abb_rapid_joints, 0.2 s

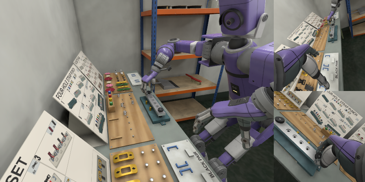R joints 119 77 -98 133 -127 57 -126, 458 -229 61, 0 0 -100, 97 23 0, 20, tips 16 29 124, 24 63 125, 5 64 125, -10 40 62. L joints 14 86 34 117 112 -73 -28, 411 315 186, 0 -1 -100, -59 81 -1, 96, tips 15 12 123, 21 -106 124, 4 -106 125, -13 -107 122. Torso joints 351. Base. Camera 696 554 478, -18 -88 -45, -98 21 -3
T_ROB_R: MoveAbsJ [118.6,76.7,-98.1,132.5,-127.3,57.1,-126.2], vmax, fine, tool0;
T_ROB_R: g_MoveTo 20.1;
T_ROB_R: Set_thumb [15.5,28.8,124.2];
T_ROB_R: Set_index [24.1,63.4,125.1];
T_ROB_R: Set_middle [5.4,64.3,124.9];
T_ROB_R: Set_ring [-9.9,40.1,61.5];
T_ROB_L: MoveAbsJ [13.9,86.1,34.5,117.3,111.6,-73.0,-27.7], vmax, fine, tool0;
T_ROB_L: g_MoveTo 96.0;
T_ROB_L: Set_thumb [15.0,12.0,123.1];
T_ROB_L: Set_index [21.1,-105.7,124.2];
T_ROB_L: Set_middle [4.0,-106.2,125.3];
T_ROB_L: Set_ring [-12.6,-106.9,121.5];
Set_torso [351.5];
Set_base [0.0,0.0,0.0];

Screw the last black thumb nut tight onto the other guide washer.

T_ROB_R: MoveAbsJ [120.2,74.3,-99.8,134.3,-132.5,64.7,-112.0], vmax, fine, tool0;
T_ROB_R: g_MoveTo 5.3;
T_ROB_R: Set_thumb [17.0,53.7,115.1];
T_ROB_R: Set_index [21.7,51.7,121.1];
T_ROB_R: Set_middle [5.5,52.2,119.9];
T_ROB_R: Set_ring [-9.9,40.1,58.5];
T_ROB_L: MoveAbsJ [13.9,86.2,34.4,117.4,111.6,-72.9,-27.7], vmax, fine, tool0;
Set_base [-0.2,-0.1,0.0];
